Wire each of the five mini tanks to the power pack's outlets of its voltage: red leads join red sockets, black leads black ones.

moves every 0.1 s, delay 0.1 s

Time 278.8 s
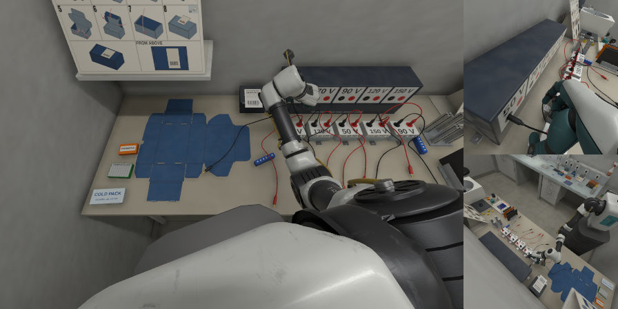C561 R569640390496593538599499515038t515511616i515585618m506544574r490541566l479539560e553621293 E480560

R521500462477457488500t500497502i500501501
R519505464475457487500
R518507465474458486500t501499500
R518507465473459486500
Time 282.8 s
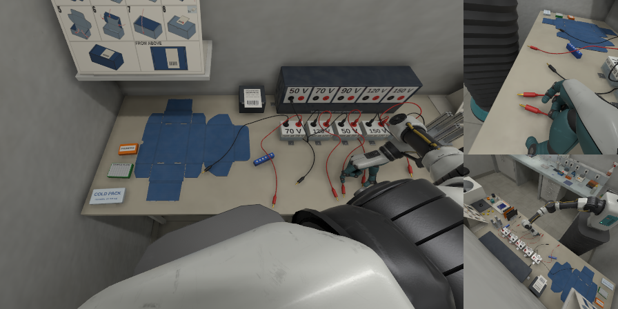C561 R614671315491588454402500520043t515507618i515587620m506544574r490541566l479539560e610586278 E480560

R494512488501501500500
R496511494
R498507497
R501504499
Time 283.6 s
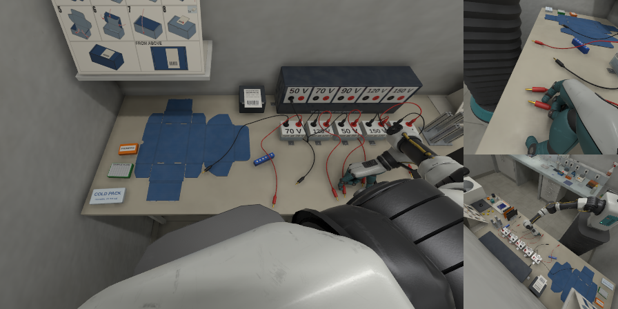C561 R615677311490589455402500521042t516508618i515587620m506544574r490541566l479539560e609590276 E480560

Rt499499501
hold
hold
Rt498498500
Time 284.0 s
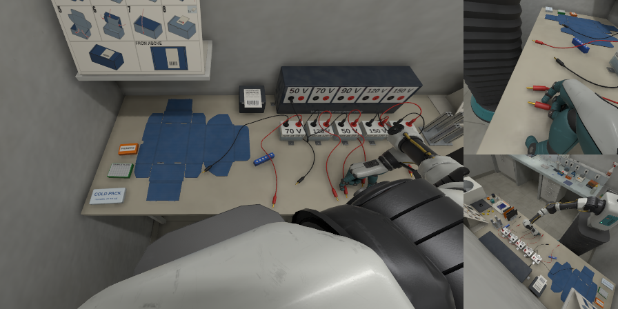C561 R615677311490588454402500521042t516508619i515586620m506544574r490541566l479539560e609590276 E480560

R498499500500498500500t499502495i500495492
R496499500500494500500t499504492
R493499501500490500500t500505492i500496492
R492500500t501505493i501496494
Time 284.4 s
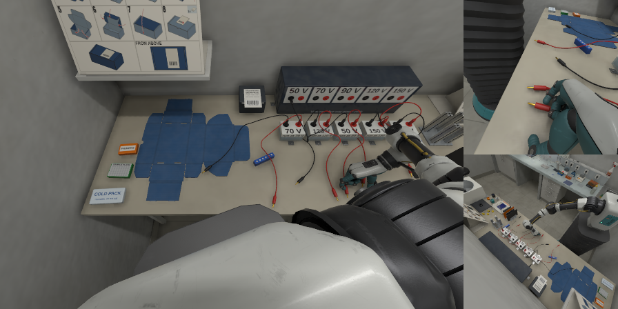C561 R615678311492588454401500516036t515511613i515581612m506544574r490541566l479539560e608591277 E480560

R492501499t501505495i501495496
R494502498t501504497i501495498
R495502498t501505499i501495500
R495503499t501505499i501495500
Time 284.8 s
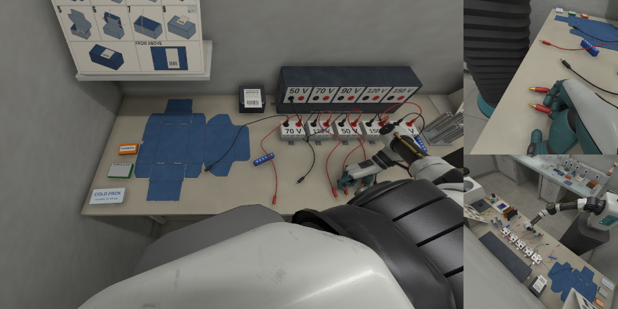C561 R613679310495588454401500511026t516518607i517574607m506544574r490541566l479539560e607593277 E480560

R494502499i500495500
R494501500t500503500i499500500
R495499500
R495499500t500502500
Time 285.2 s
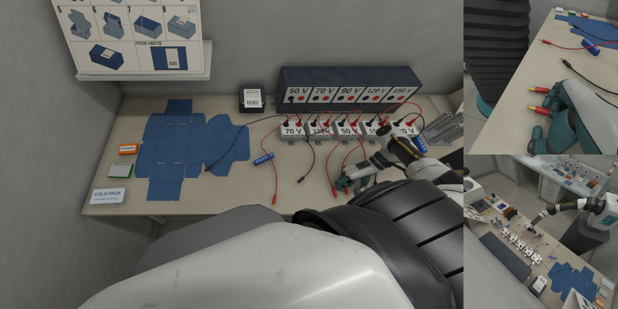C561 R611680310495588454401500511020t517522606i517571607m506544574r490541566l479539560e607593276 E480560

R495499500t501503500i500501500
R494500500t501503500
R495500500t500503500
R495500500t500503500
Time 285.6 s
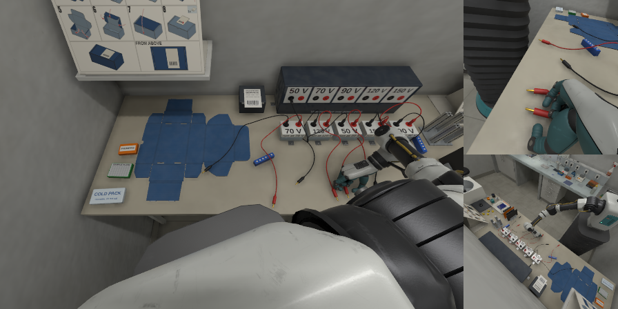C561 R610680311495588454401500511018t518525606i517572607m506544574r490541566l479539560e607594276 E480560

R495500500
R494500500
Rt499505498i501492498m500500499r500500499l500500499
Rt500518493i503481492m500500497r500500497l500500497
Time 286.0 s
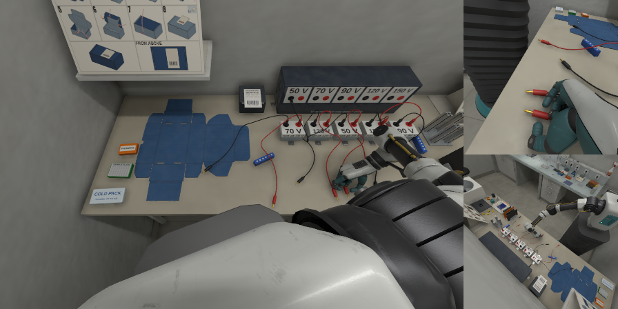C561 R609681311495588454401500511014t518528605i517570607m506544574r490541566l479539560e607594276 E480560

R497499499t503528485i506473484
Rt504525486i505477487m500500497r500500497l501500497
Rt503520490i504482492m500500497r500500497
Rt502515493i503486494m500500497l501501498
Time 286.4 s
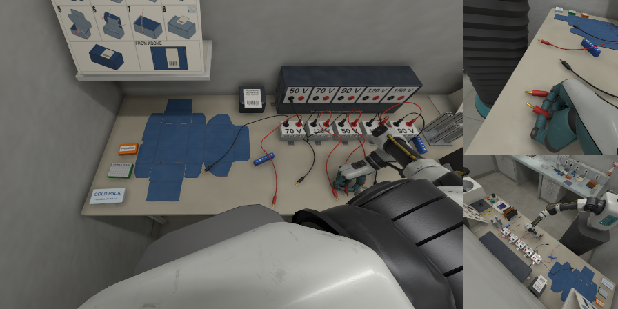C561 R609681311495588454401500511000t519539602i519559603m506544570r490540562l479539556e607594276 E480560

Rt501511494i502489495m500500497r500500497l500500498
Rt501507495i502492496m500500497l500500498
Rt500505496i501493497m500500497r500501497l500500498
Rm500500497r500501497l500501498
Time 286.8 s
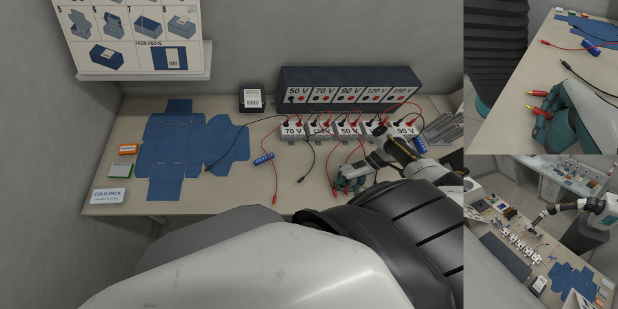C561 R609681311495588454401500511000t518539603i519559605m507544566r490540559l479540554e607594276 E480560

Rt501511495i501489496m500500497l500501498
R498498500i502489496m500501498r499501498
Rt502512495l500501499
Rt502513494i502489495m500501499r500501499
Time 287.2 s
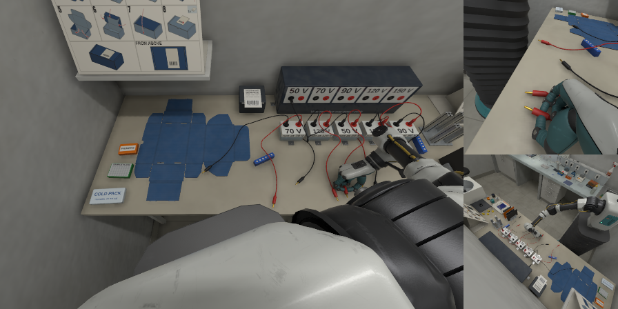C561 R609681311495588454401500511000t518538604i519558606m507544563r490542556l478541551e607594276 E480560

Rt502515492i503487493r500502499
Rt502518490i503484491
Rt503520487i504481488
R497495501500497498500t504524483i505478485
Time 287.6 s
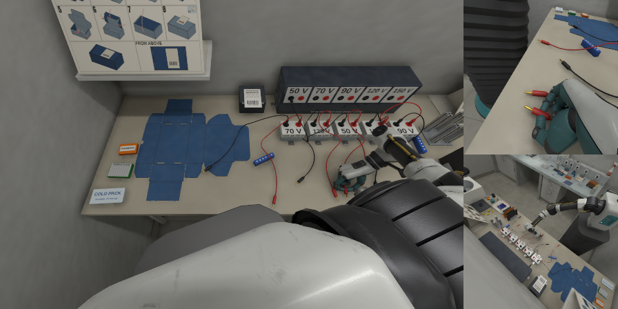C561 R609681311495588454401500511000t518539604i519558606m507545562r490543556l478541551e607594276 E480560

R494485506499490491500t505526480i506476482
R489474511498483485500t504524482i505477483l500501499
R483467512499482479500t503521486i504480487m500501498r500501498
R477467508501484477500t503517490i504483490l500501498
